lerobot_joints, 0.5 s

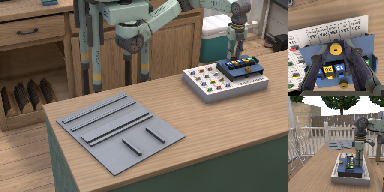R joints -106 112 79 90 68 100 -157, 504 433 976, 0 0 -100, 20 98 0, 34. Torso joints 588. Base. Camera 2031 -745 2005, -75 34 -56, 41 91 2
{"j1.pos": -106.2, "j2.pos": 111.5, "j3.pos": 78.9, "j4.pos": 90.3, "j5.pos": 68.2, "j6.pos": 100.2, "j7.pos": -156.9, "grip.pos": 28, "t1.pos": 587.6, "forward.pos": 0.0, "left.pos": 0.0, "turn_left.pos": 0.0}

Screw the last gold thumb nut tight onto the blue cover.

{"j1.pos": -106.2, "j2.pos": 111.9, "j3.pos": 79.2, "j4.pos": 90.2, "j5.pos": 67.8, "j6.pos": 99.9, "j7.pos": -163.9, "grip.pos": 0, "t1.pos": 588.0, "forward.pos": -0.1, "left.pos": 0.1, "turn_left.pos": 0.0}
